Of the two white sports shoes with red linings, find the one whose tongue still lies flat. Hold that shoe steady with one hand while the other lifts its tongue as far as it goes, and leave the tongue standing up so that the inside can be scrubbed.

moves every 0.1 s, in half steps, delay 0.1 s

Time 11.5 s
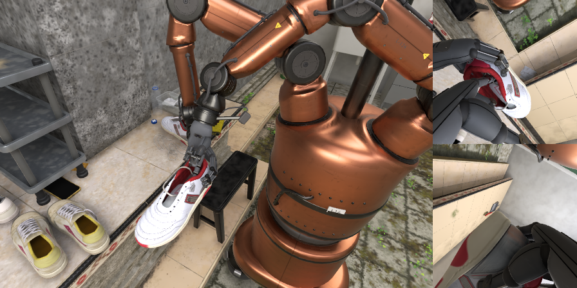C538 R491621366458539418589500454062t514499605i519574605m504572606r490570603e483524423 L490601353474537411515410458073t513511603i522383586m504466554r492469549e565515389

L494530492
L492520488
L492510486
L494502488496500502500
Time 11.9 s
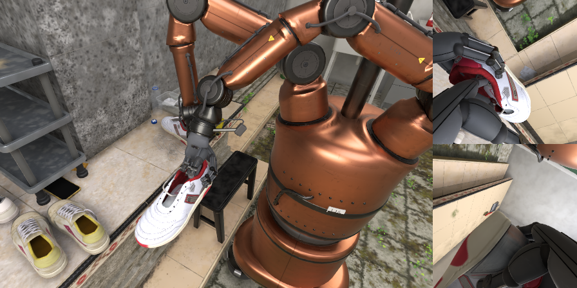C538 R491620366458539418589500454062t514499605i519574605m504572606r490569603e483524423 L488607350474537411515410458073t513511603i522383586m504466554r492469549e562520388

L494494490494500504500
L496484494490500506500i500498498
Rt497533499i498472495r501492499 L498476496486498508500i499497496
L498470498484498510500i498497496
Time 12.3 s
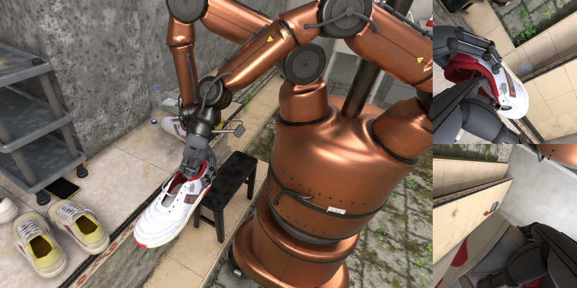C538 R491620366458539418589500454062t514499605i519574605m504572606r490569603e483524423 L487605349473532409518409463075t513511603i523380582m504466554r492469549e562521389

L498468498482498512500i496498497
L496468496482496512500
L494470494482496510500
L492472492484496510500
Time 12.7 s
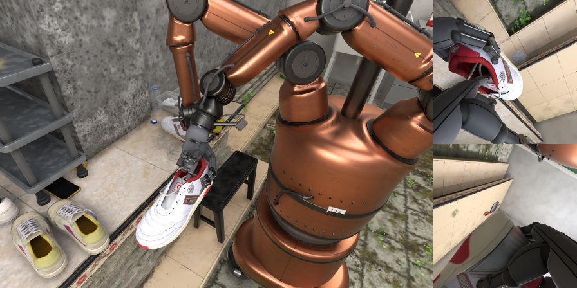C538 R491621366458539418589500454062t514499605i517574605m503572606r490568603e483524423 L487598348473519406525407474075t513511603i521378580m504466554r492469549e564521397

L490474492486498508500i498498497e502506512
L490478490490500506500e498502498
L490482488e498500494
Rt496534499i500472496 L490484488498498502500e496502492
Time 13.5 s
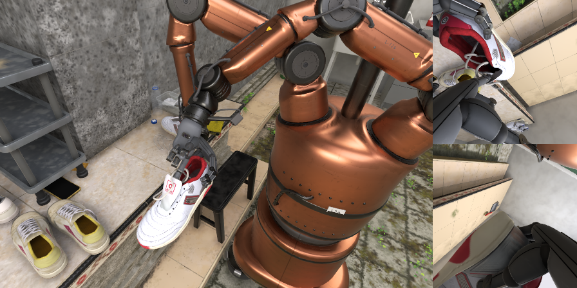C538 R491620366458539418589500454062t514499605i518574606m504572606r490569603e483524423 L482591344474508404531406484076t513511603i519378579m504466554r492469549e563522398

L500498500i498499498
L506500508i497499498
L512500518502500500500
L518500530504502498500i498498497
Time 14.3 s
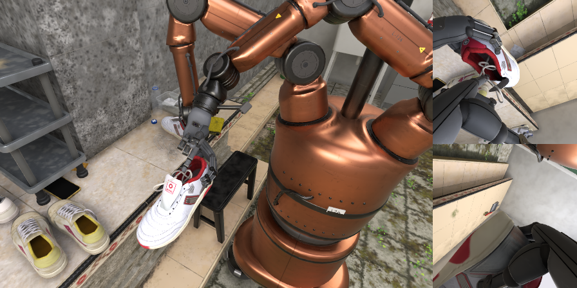C538 R491620366458539418589500454062t513499605i518574606m504572606r490569603e483524423 L489587352472516405527406477076t513511603i516377578m504466554r492469549e568515399

L548442503520500488500
L544452497516500490500
L534464492512502492500
L520480494
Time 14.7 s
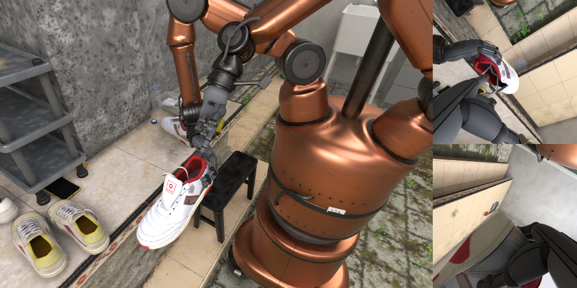C538 R491620366458539418589500454062t513499605i518574606m504572606r490569603e483524423 L498576353473530408519408465076t513511603i516377577m504466554r492469549e577500391

hold
hold
hold
hold
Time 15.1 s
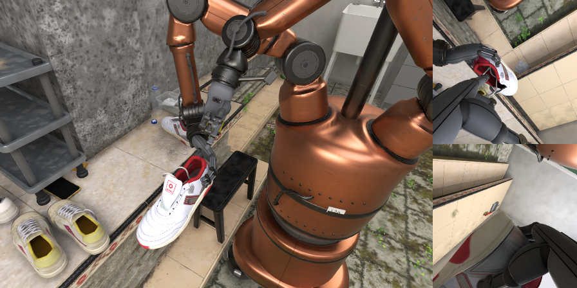C538 R491620366458539418589500454062t513499605i518574606m504572606r490569603e483524423 L500575352473532409517409463076t513511603i516377577m504466554r492469549e579497388

hold
R492502518498508500500 L516496488
R482508538498518500500 L532490476502500500500
R475512556500528502500 L546486467
R471514566500534502500 L553484459
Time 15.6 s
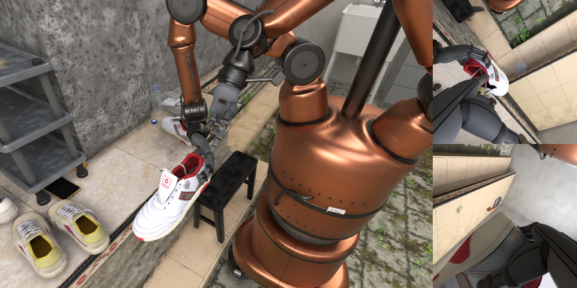C538 R488622372451539422584500446062t513499605i518574606m504572606r490569603e483525426 L504573349473532409517409462076t513511603i516377577m504466554r492469549e581495387

R469516570498536500500 L557482457
R467516572498536500500 L557482455
R467516572500536502500 L557484457
R467516570500536502500 L555484457
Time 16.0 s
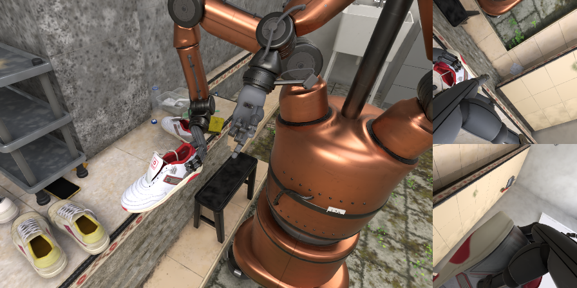C538 R480626388432539438567500426062t513499605i519574606m504572606r490569603e483529435 L516570339473532409518409462076t513511603i516377577m504466554r492469549e591488383

R467516568498536502500 L548486463
R467518570498536502500 L536490472
R465520570500536502500 L520494484
R465522570500536502500
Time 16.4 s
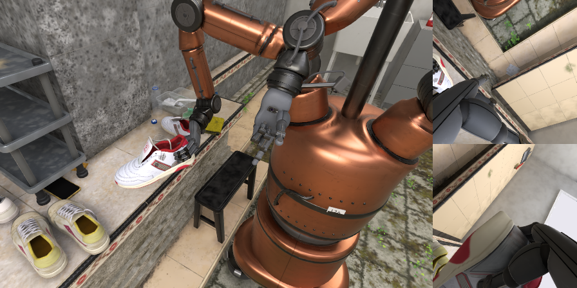C538 R472630403417538459545500411062t513499605i519574606m504572606r490569603e484534444 L525567332473532409518409462076t513511603i516377577m504466554r492469549e599483379

R465522568498536502500 L502498500
R467524568498536500500i498472496m501486497r500494499
R467524568500536500500
R465526568500536502500
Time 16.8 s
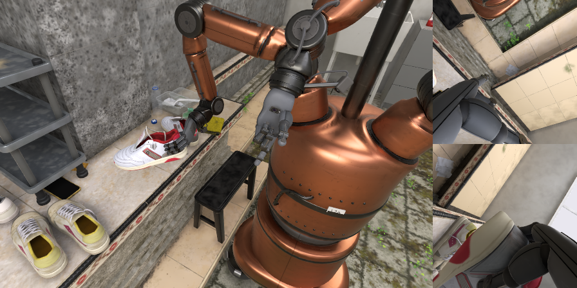C538 R464635419409539482519500402062t513499605i518574606m504572606r490569603e485540451 L526567332473532409517409462076t513511603i516377577m504466554r492469549e599483378

R465530568500536502500 L500500500
R465530570500536502500
R465530568500536502500
R463532566500536502500
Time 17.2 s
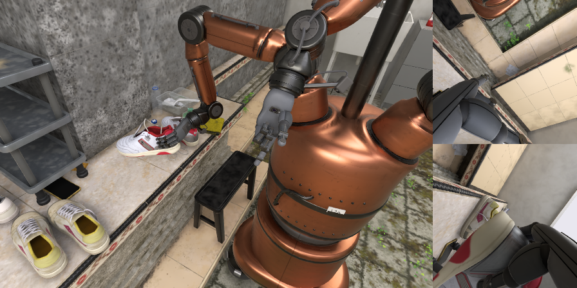C538 R456642435408538507492500400062t513499605i518574606m504572606r490569603e487547457 L526567332473532409517409462076t513511603i516377577m504466554r492469549e599483378

R465536566500534500500
R465540562500530500500
R471546550500524498500
R476550534498518496500
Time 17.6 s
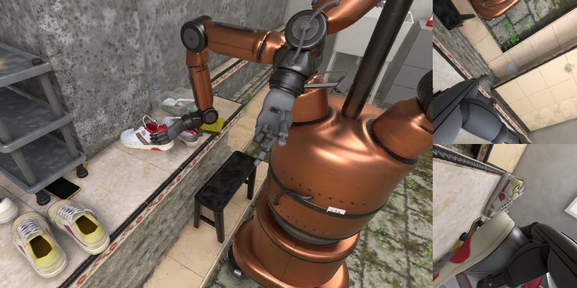C538 R448651450412538529468500405062t513499605i518574606m504572606r490569603e488554460 L526567332473532409517409462076t513511603i516377577m504466554r492469549e599483378

R482554520498510494500
R486554510498502494500e506542504
R492544504498500496500
R496534502500500498500
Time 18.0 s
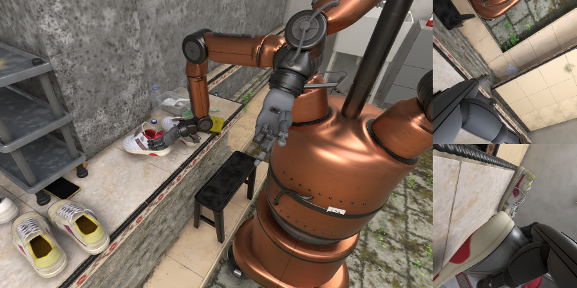C538 R444663454416543533463499407062t513499605i518574606m504572606r490569603e489564461 L526567332473532409517409462076t513511603i516377577m504466554r492469549e599483378

R498528500
R500524500500500500500
R502522500
R502522500
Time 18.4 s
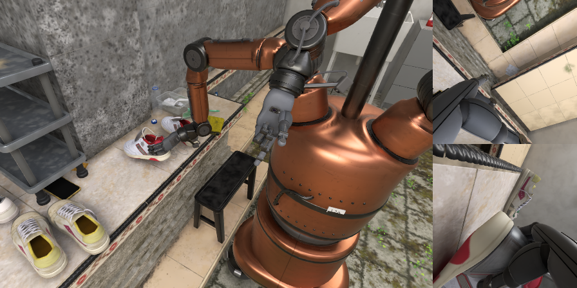C538 R444670454417544533463499407062t513499605i518574606m504572606r490569603e490571460 L526567332473532409517409462076t513511603i516377577m504466554r492469549e599483378

R500524500
R500524500
R500524500
R500524502
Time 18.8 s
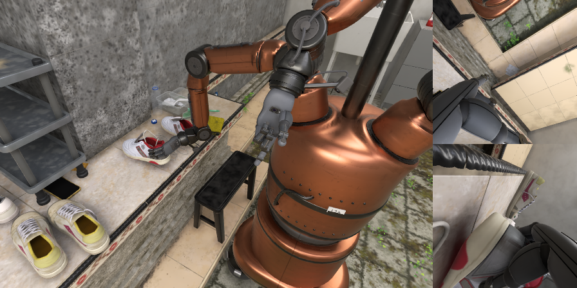C538 R444675454416543533463499407062t510499605i517573606m504572606r490570602e491576460 L526567332473532409518409462076t513511603i516377577m504466554r492469549e599483378

R498524502
R498518502
hold
R498504502t503535499i500474496r501493500
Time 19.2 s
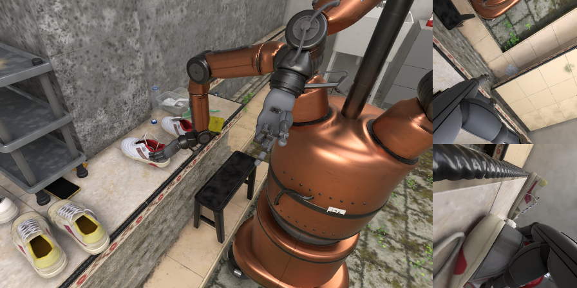C538 R444679454416542533463499407062t508499605i517573606m504572606r490570602e492581459 L526567332473532409518409462076t513511603i516377577m504466554r492469549e599483378

hold
Rt504535500m500486497
Rt503526501i499480498m500489498r500495500
Rt501509501i500493500m500496500r500498500
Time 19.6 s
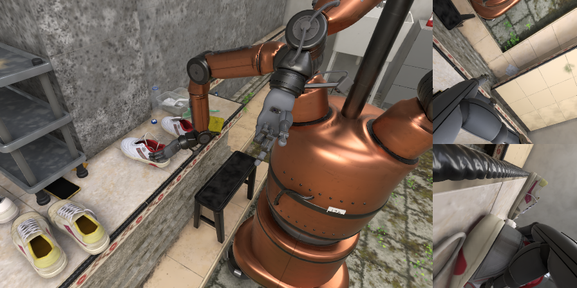C538 R444679454416542533463499407062t509499605i518573606m503572606r490571603e492581459 L526567332473532409518409462076t513511603i516377577m504466554r492469549e599483378

R498502500502500496500t499499500i500501500m501501500r500501500
R498502500t499497499i500503500m501503500r500503500
Rt499496499i500505500m501505500r500505500
Rt501496499i500511499m500517499r500517499
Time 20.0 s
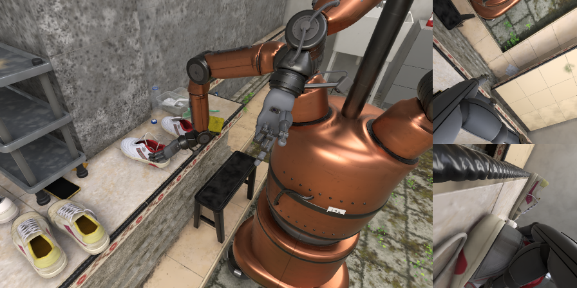C538 R444679454416543533463500407069t509495604i517577606m504575606r489573603e492581459 L526567332473532409518409462076t513511603i516377577m504466554r492469549e599483378

Rt503495499i500510499m500515499r500515500
Rt504495499i500508498m500510499r500510499
Rt504496499r500504500
hold
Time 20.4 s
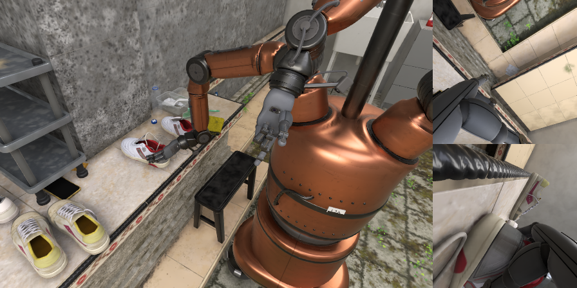C538 R444679454416544533463500407081t512489603i517587605m504590605r489588602e492581459 L526567332473532409518409462076t513511603i516377577m504466554r492469549e599483378

R502498500
R512492496i501503499
R526482492t500501500i501504499
R538472486t499502501
R546466481498500498500i500502499
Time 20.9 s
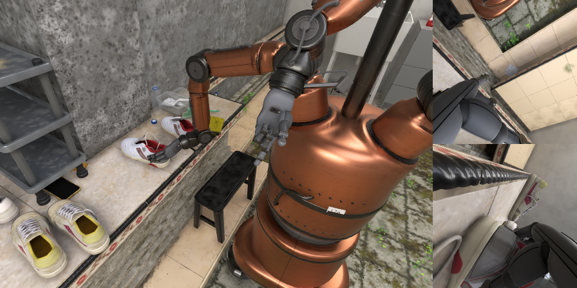C538 R446677453416544533463500407081t514488603i518587605m504590605r489590602e492579459 L526567332473532409517409462076t513511603i516377577m504466554r492469549e599483378

R550456483498502494500
R552448485496504490500e498442518
R552436489492504484500e498426516
R550428493490506478500e496410508
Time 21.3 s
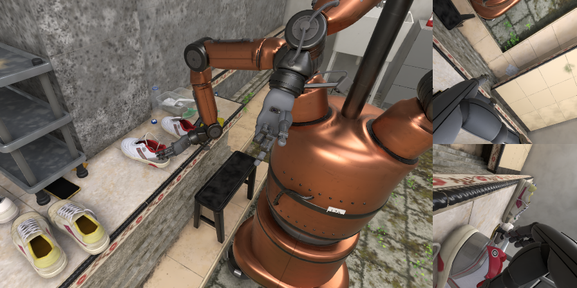C538 R457668450419548534461500408081t513489603i518589604m504590605r489590602e491569462 L526567332473532409517409462076t513511603i516377577m504466554r492469549e599483378

R548424495488508476500e500400504
R546424495488508474500e508400502
R540434497490506478500
R532450500492504484500
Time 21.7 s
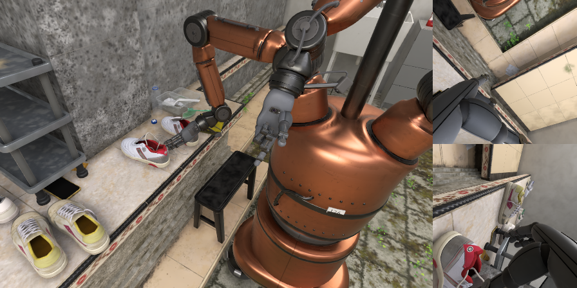C538 R468653448431564534456500410081t513489603i518589604m504590605r489590602e491548463 L526567332473532409517409462076t513511603i516377577m504466554r492469549e599483378

R518474500494502490500
hold
hold
hold
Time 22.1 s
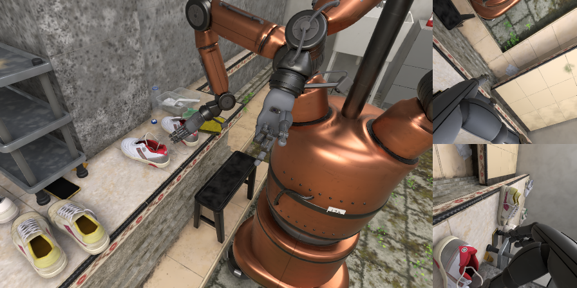C538 R473646448437571532454500411081t513489603i518589604m504590605r489590602e492538463 L526567332473532409517409462076t513511603i516377577m504466554r492469549e599483378

hold
hold
hold
hold
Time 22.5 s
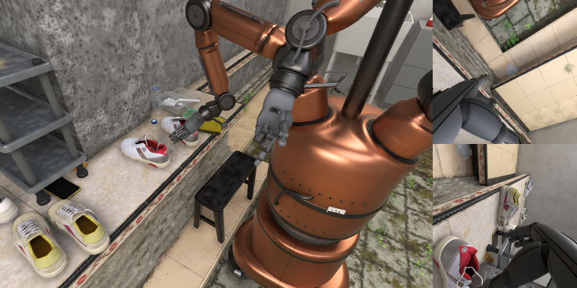C538 R473646448437571532454500411081t513489603i518589604m504590605r489590602e492538463 L526567332473532409517409462076t513511603i516377577m504466554r492469549e599483378

hold
hold
hold
hold
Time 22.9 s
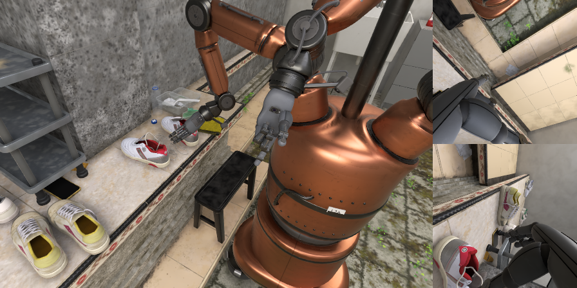C538 R473646448437571532454500411081t513489603i518589604m504590605r489590602e492538463 L526567332473532409518409462076t513511603i516377577m504466554r492469549e599483378

done
